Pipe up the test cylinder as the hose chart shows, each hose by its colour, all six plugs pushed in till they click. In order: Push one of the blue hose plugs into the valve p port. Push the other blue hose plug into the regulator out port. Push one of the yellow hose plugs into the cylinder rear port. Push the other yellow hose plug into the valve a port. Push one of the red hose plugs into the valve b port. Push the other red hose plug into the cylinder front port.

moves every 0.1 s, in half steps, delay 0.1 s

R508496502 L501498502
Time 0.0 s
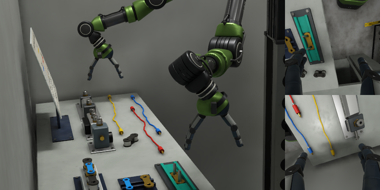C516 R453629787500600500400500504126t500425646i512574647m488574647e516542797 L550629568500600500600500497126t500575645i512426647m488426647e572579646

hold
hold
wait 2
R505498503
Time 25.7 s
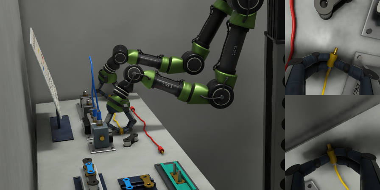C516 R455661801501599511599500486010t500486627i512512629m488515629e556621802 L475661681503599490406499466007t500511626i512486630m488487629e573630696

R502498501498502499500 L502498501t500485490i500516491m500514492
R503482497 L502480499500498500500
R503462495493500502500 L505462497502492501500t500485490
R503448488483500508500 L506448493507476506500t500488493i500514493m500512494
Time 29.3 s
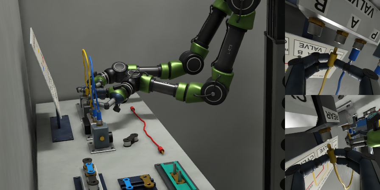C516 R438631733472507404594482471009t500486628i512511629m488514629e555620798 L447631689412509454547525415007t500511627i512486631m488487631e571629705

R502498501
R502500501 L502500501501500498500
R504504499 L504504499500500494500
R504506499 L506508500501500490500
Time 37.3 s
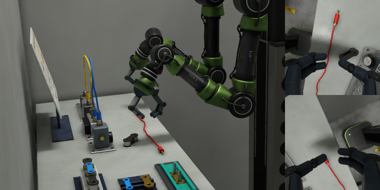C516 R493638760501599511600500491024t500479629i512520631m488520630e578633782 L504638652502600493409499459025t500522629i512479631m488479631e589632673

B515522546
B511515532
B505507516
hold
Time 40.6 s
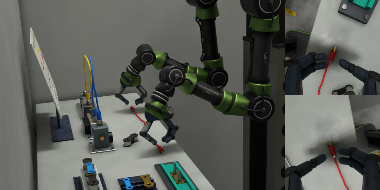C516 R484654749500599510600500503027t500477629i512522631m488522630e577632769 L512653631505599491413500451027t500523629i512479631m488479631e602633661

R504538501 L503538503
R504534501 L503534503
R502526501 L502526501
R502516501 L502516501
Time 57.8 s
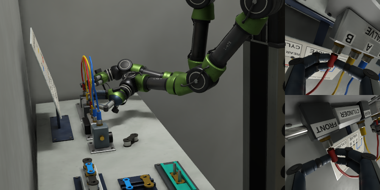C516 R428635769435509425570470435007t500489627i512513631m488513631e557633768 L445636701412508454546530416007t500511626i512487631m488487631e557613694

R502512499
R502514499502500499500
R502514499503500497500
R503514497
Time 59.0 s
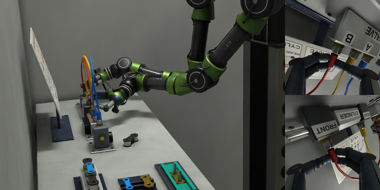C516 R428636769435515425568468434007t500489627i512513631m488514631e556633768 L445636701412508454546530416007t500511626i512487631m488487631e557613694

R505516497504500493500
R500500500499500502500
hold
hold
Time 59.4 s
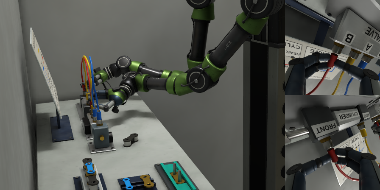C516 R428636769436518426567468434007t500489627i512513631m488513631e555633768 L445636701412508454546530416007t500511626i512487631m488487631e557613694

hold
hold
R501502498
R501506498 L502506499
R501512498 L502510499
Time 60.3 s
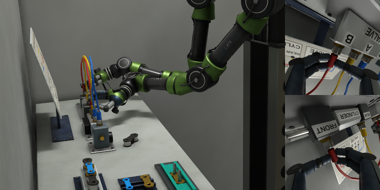C516 R428636769435515426568468434007t500489627i512513632m488514631e555632768 L445636701412507454546530417007t500511626i512487631m488486631e556612695

R501534498 L501532498
R501536498 L499534498
R501534498 L501532498
R499536498 L501534498
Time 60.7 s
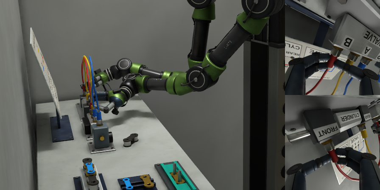C516 R428637769435515426568469434007t500490627i512513632m488514631e556632768 L445637701412507454546531417007t500510626i512487631m488486631e556612695

R499536498
hold
R492506500501500498500 L492504500501500498500
hold
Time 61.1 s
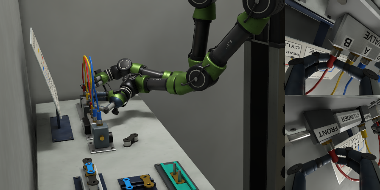C516 R428637770435515426568469434007t500490627i512514632m488514631e555632768 L445637701411507454546531417007t500510626i512487631m488485631e555611695

R494506500500500500500 L494506500
hold
L496506501
hold
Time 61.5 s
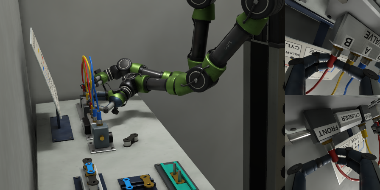C516 R428637770435515426568469434007t500490627i512514632m488514630e556633768 L444637701412508454546531417007t500510626i512487631m488486631e556613695

hold
R498508501t500508495i500488493m500489495 L498506501t500489494i500513493m500513493
R499508504t500501499i500495496m500496498 L499506502t500498498i500505496m500506496
R501508504t500492502i500503498m500504499 L501506504t500507502i500496499m500497499
R504506507t500489503i500506499m500506500 L507506506t500510504i500493500m500494500
R516504519t500488503i500506499m500506500 L522504512t500511504i500492500m500493500
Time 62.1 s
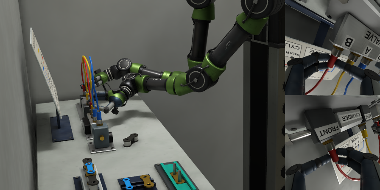C516 R428637770434515426568469434014t500486627i512517631m488517630e556633768 L444637701412508454546531417012t500514627i512485630m488484631e556612695

R532500529t500494501 L541498519m500495499
R557488542 L567482528t500502500i500498500
R576472551i500500499 L586470533m500500499
R586456550t500501500i500499500m500498499 L597458534499500502500m500501500
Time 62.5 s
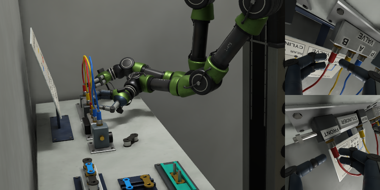C516 R433637775435515426568469434027t500478629i512522631m488522631e558633768 L451637705411508454546531417027t500523630i512479630m488478630e560615694

R588450544m500498500 L596450529
R576452532 L583452522
R558458522 L564460517
R536472512 L541474511
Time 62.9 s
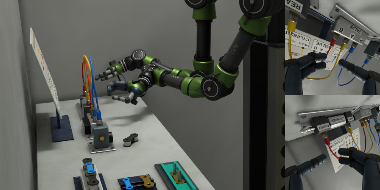C516 R446629782434515426568469433025t500479629i512521631m488521631e564633765 L466629710411508454545531417026t500522629i512479630m488479630e571621693

R519486505 L520486503
L508494500
hold
hold
hold
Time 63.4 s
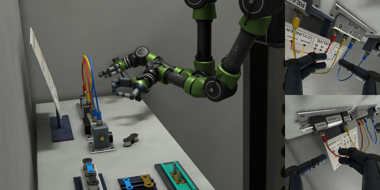C516 R449627783435515426568469434025t500479629i512521631m488520631e566633764 L469627711411507454546531417026t500522629i512479630m488479630e573622692

hold
R502498499
hold
L505498497
hold
hold
L502500499
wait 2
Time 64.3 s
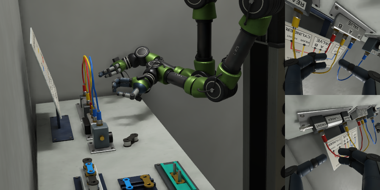C516 R449627783435515426568469434025t500479629i512521631m488520631e566633764 L469627711411507454546531417026t500522629i512479630m488479630e574622692

hold
L502498499
hold
hold
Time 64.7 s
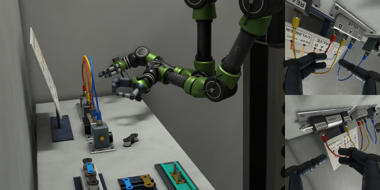C516 R449627783435515426568469434025t500479629i512521631m488520631e566633764 L469627711411507454546531417026t500522629i512479630m488479630e574622692

hold
hold
hold
hold
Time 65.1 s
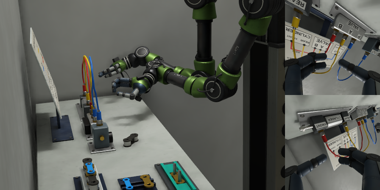C516 R449627783435515426568469434025t500479629i512521631m488520631e566633764 L469627711411507454546531417026t500522629i512479630m488479630e574622692

done
